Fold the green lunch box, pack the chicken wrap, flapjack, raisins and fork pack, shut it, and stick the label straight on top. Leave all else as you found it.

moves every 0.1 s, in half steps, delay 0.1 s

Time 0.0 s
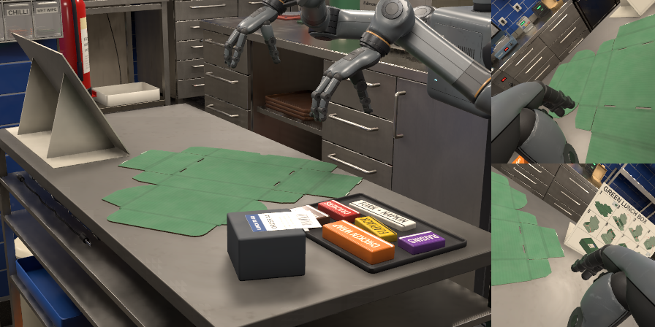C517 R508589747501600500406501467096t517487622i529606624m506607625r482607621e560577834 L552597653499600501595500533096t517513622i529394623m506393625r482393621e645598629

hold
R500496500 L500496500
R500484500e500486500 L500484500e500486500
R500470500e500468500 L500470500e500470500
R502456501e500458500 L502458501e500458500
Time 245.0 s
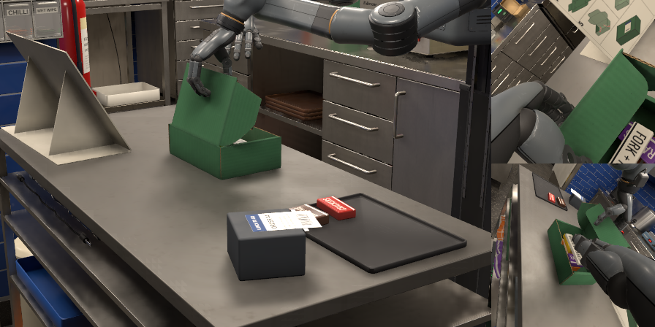C517 R502594778498600491490491401028t558603574i533642597m506653601r478644597e575554857 L484594697515599504596485525043t517486624i526424625m506429625r486432621e577557654

L536502503501518498500
L540502503501518498500
R503500499 L539502502500516500500
L528502501500512500500
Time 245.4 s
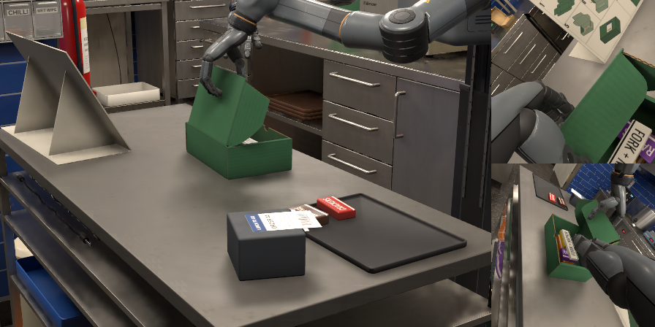C517 R502594779499600492490492401028t558603574i533642597m506653601r478644597e575554857 L491594698516599502598484513043t517486624i526424625m506429625r486432621e582559648

L515502500501508498500
L506502501
hold
hold
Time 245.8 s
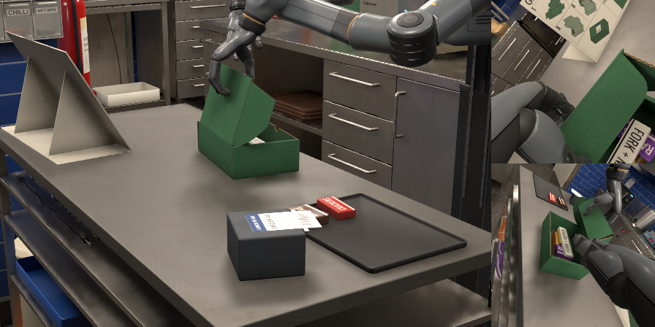C517 R502594778499600492490492401028t558603574i533642597m506653601r478644597e575554857 L495594698516599501598484507042t517486624i526424625m506429624r486432621e585560646

Lt498494499
hold
R486490492503502499500 L500498500499500497500t499497500i500504500
R454468471505510498500 L497492501500496491500t501500500i500501500
R424450453509516500500 L495486502501492487500t501501500i500499500m500499500r500499500
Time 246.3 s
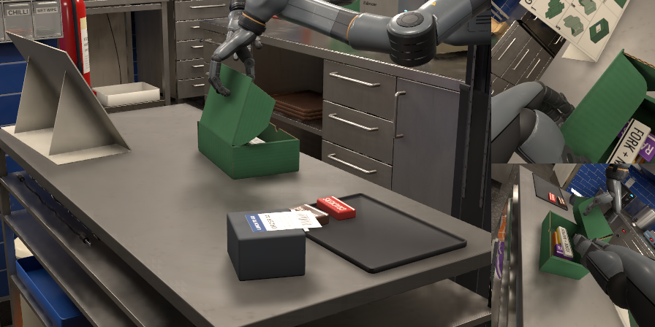C517 R502594778499600492489492401028t558603574i533642597m506653601r478644597e573554856 L495594698516599501598484507042t516485624i526424625m506429624r486432621e585560646

R412442446512518499500 L491478500502494490500t501501500i500499500m500499500r500498500e481478509
R424450453510516498500 L489470500502496496500t501500500i500499500m500498500r500497500
R459470473504510500500 L486460496499498502500t501501500i500498500m500498500r500497500
R488490493 L486456496499500508500t500503500i500496500m500494500r499494500
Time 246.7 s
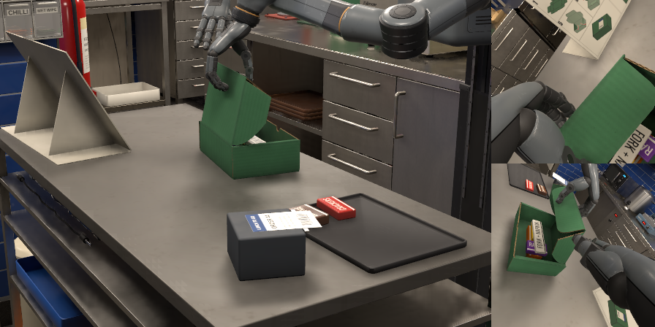C517 R484583768501600500477500403028t558603574i533642597m506653601r478644597e556552845 L494589698523597503597477512049t517490624i526422625m506427625r485431621e581556648

L485452495498500514500i500495500m500491500r499489500
L484452493497500516500t500501500i500497500r499489500
L481456487498502519500t500499500
L485460474499508517500i500501500m500499500
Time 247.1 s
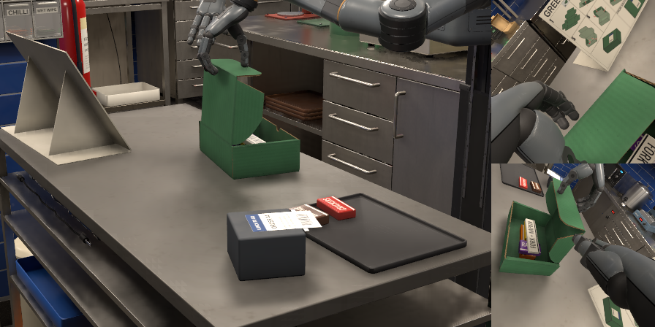C517 R483582767500600500476500403028t558603574i533642597m506653601r478644597e555552844 L491579697515599502598485512059t517493624i527417625m506418625r484420621e580553648

L501466448500518511500t500498500
R503498499 L519472427500526504500t500495500i500503500m500503500r500502500
L533482416501530503500t500492500
L543492412501532503500t500499500i500501500m500501500r500501500e569496437
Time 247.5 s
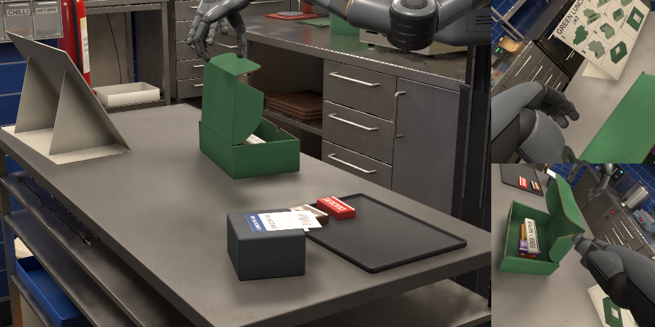C517 R483582767500600500476500403028t558603574i533642597m506653601r478644597e555552844 L490572687506600500600494500056t517490624i527418625m506418625r484418621e585551640

L558506412501534503500t500496499i500503499m500502499r500501500
L569514412501534503500t500501500i500501500m500500499
L573520414501534503500
L573520414501534503500t500501500i500499500m500499500
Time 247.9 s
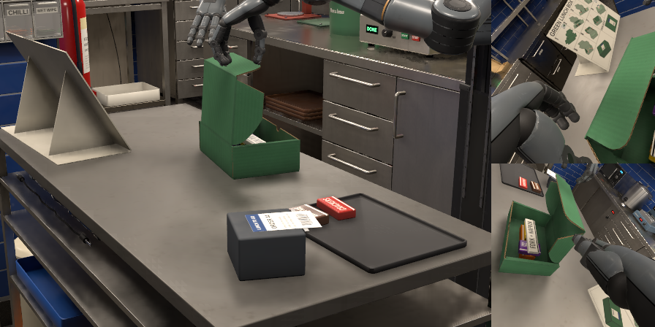C517 R483582767500600500476500403028t558603574i533642597m506653601r478644597e555552844 L502573668503600499597497476048t517485623i526421625m506420624r484419621e603551627

L573520414503534503500
L562516429501528503500
L532508462500516500500
L509502491
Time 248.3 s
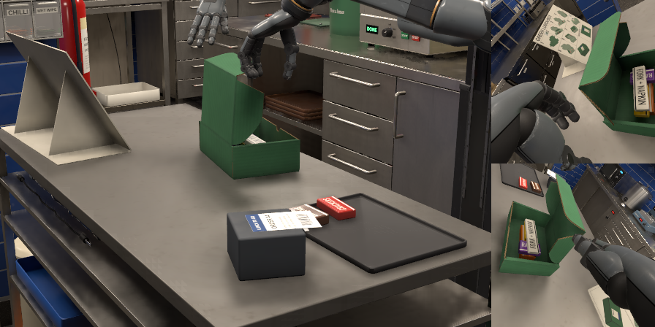C517 R483582767500600500476500403028t558603574i533642597m506653601r478644597e555552844 L516577650499600499589500454050t517486623i527420625m506420624r484419621e622550620

L497500503501500498500
hold
hold
L503500497
